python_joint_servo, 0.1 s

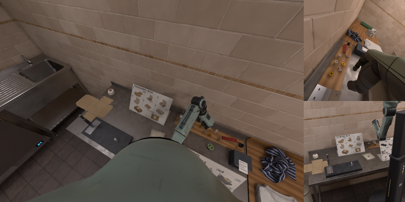R joints 30 20 93 -36 -106 81, 494 -366 201, 10 0 -100, -52 -85 -6, 23, tips 20 26 148, 20 86 150, 8 52 90, -13 49 80. Torso joints 841. Base. Head 6 53. Camera 104 7 963, 60 6 -80, 10 -100 0
arm.servo_j([0.521, 0.354, 1.617, -0.620, -1.853, 1.416])
arm.gripper.move(0.023)
arm.move_thumb(0.020, 0.026, 0.148)
arm.move_index(0.020, 0.086, 0.150)
arm.move_middle(0.008, 0.052, 0.090)
arm.move_ring(-0.013, 0.049, 0.080)
torso.move(0.841)
base.move(0.000, 0.000, 0.000)
head.move(0.100, 0.925)

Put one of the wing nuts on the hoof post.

arm.servo_j([0.608, 0.397, 1.506, -0.623, -1.772, 1.426])
arm.move_thumb(0.020, 0.026, 0.149)
arm.move_index(0.020, 0.085, 0.150)
arm.move_ring(-0.013, 0.048, 0.079)
